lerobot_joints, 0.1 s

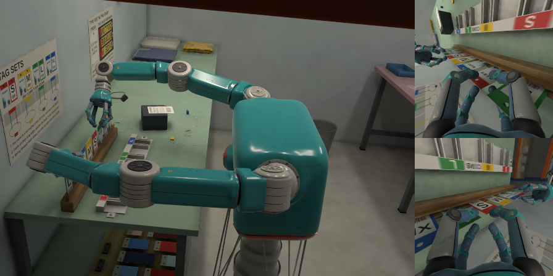R joints 97 45 -96 33 -24 85 139, 638 -227 144, -3 70 -72, 73 51 46, 30, tips 0 -22 123, 22 0 123, 0 21 123, -21 0 123. L joints 93 28 -80 36 -32 69 149, 640 34 118, -3 -79 -61, -72 44 -53, 30, tips 0 22 123, 21 0 123, 0 -21 123, -21 0 123. Torso joints 309. Base. Camera 224 1045 788, 0 -89 -46, -100 -4 8
{"right_j1.pos": 96.9, "right_j2.pos": 44.8, "right_j3.pos": -95.8, "right_j4.pos": 33.2, "right_j5.pos": -23.5, "right_j6.pos": 85.1, "right_j7.pos": 138.9, "right_grip.pos": 23, "right_thumb_x.pos": 0.0, "right_thumb_y.pos": -21.6, "right_thumb_z.pos": 122.9, "right_index_x.pos": 21.7, "right_index_y.pos": 0.0, "right_index_z.pos": 122.9, "right_middle_x.pos": 0.0, "right_middle_y.pos": 21.3, "right_middle_z.pos": 122.9, "right_ring_x.pos": -21.5, "right_ring_y.pos": 0.0, "right_ring_z.pos": 123.0, "left_j1.pos": 92.9, "left_j2.pos": 28.4, "left_j3.pos": -80.3, "left_j4.pos": 35.6, "left_j5.pos": -32.0, "left_j6.pos": 69.5, "left_j7.pos": 149.2, "left_grip.pos": 23, "left_thumb_x.pos": 0.0, "left_thumb_y.pos": 21.6, "left_thumb_z.pos": 123.2, "left_index_x.pos": 21.3, "left_index_y.pos": 0.0, "left_index_z.pos": 122.8, "left_middle_x.pos": 0.0, "left_middle_y.pos": -21.4, "left_middle_z.pos": 122.8, "left_ring_x.pos": -21.3, "left_ring_y.pos": 0.0, "left_ring_z.pos": 122.8, "t1.pos": 309.0, "forward.pos": 0.0, "left.pos": 0.0, "turn_left.pos": 0.0}

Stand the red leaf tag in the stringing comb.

{"right_j1.pos": 96.9, "right_j2.pos": 44.9, "right_j3.pos": -95.8, "right_j4.pos": 33.3, "right_j5.pos": -23.5, "right_j6.pos": 85.1, "right_j7.pos": 138.9, "right_grip.pos": 24, "right_thumb_x.pos": 0.0, "right_thumb_y.pos": -22.2, "right_thumb_z.pos": 123.5, "right_index_x.pos": 22.1, "right_index_y.pos": 0.0, "right_index_z.pos": 123.1, "right_middle_x.pos": 0.0, "right_middle_y.pos": 21.7, "right_middle_z.pos": 123.0, "right_ring_x.pos": -22.1, "right_ring_y.pos": 0.0, "right_ring_z.pos": 123.1, "left_j1.pos": 92.7, "left_j2.pos": 27.6, "left_j3.pos": -80.3, "left_j4.pos": 35.0, "left_j5.pos": -32.1, "left_j6.pos": 69.0, "left_j7.pos": 149.0, "left_grip.pos": 17, "left_thumb_x.pos": 0.0, "left_thumb_y.pos": 16.6, "left_thumb_z.pos": 123.2, "left_index_x.pos": 17.3, "left_index_y.pos": 0.0, "left_index_z.pos": 122.8, "left_middle_x.pos": 0.0, "left_middle_y.pos": -17.4, "left_middle_z.pos": 122.8, "left_ring_x.pos": -17.3, "left_ring_y.pos": 0.0, "left_ring_z.pos": 122.8, "t1.pos": 309.0, "forward.pos": 0.2, "left.pos": 0.0, "turn_left.pos": 0.0}
